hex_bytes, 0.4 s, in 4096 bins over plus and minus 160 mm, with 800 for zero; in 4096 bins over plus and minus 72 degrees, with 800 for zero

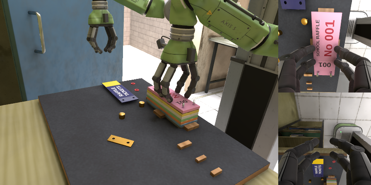R -133 219 844, 7 99 -12, 83 0 56, 23, tips 18 -20 147, 18 20 147, -18 20 147, -18 -20 147. L 112 250 530, 1 100 -2, 86 0 52, 41, tips 18 28 146, 18 -29 146, -18 -29 146, -18 31 147. Base. Camera 1235, 2 43 90, 100 -6 0

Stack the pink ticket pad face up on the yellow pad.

800800800800800800D138008008008008008008008008008008008008008008008008008009B78008F082D8006C484B8006C484680094984F800800800
